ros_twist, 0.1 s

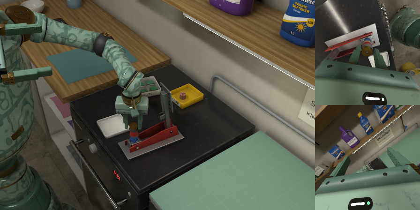R 427 -109 608, 73 68 -8, 62 -70 -37, 110. L 481 215 127, 0 2 -100, -96 -30 0, 38. Base. Camera 878 -618 973, -26 73 -63, 94 35 1

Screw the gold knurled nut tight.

right_twist: {linear: {x: 0.000, y: 0.000, z: 0.000}, angular: {x: 0.00, y: 0.00, z: 0.00}}
right_gripper: {position: 0.110}
left_twist: {linear: {x: 0.000, y: 0.000, z: 0.000}, angular: {x: -0.01, y: 0.01, z: 1.58}}
left_gripper: {position: 0.038}
cmd_vel: {linear: {x: 0.000, y: 0.000}, angular: {z: 0.00}}
